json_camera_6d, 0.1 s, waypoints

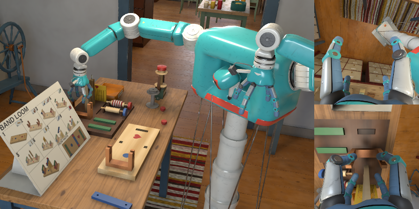R -375 -32 1740, -7 89 45, -51 -42 75, 62, tips 0 -38 123, 38 0 123, 0 38 123, -38 0 123. L 303 0 1096, -6 89 45, -68 -37 63, 126, tips 0 73 123, 73 0 123, 0 -73 123, -73 0 123. Base. Camera 915, 6 -89 -46
{"right": {"position": [-0.375, -0.032, 1.740], "rotation": [-0.860, 0.176, -0.479, -0.506, -0.422, 0.752], "gripper": 0.062, "thumb": [0.000, -0.038, 0.123], "index": [0.038, 0.000, 0.123], "middle": [0.000, 0.038, 0.123], "ring": [-0.038, 0.000, 0.123]}, "left": {"position": [0.303, 0.000, 1.096], "rotation": [-0.728, 0.271, -0.629, -0.682, -0.371, 0.630], "gripper": 0.126, "thumb": [0.000, 0.073, 0.123], "index": [0.073, 0.000, 0.123], "middle": [0.000, -0.073, 0.123], "ring": [-0.073, 0.000, 0.123]}, "base": [0.000, 0.000, 0.000]}

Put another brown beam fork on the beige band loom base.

{"right": {"position": [-0.378, 0.020, 1.767], "rotation": [-0.860, 0.176, -0.479, -0.506, -0.422, 0.752], "gripper": 0.062, "thumb": [0.000, -0.039, 0.124], "index": [0.038, 0.000, 0.123], "middle": [0.000, 0.038, 0.123], "ring": [-0.038, 0.000, 0.123]}, "left": {"position": [0.303, 0.000, 1.095], "rotation": [-0.728, 0.272, -0.629, -0.682, -0.370, 0.630], "gripper": 0.126, "thumb": [0.000, 0.073, 0.123], "index": [0.073, 0.000, 0.123], "middle": [0.000, -0.073, 0.123], "ring": [-0.073, 0.000, 0.123]}, "base": [0.000, 0.000, -0.001]}
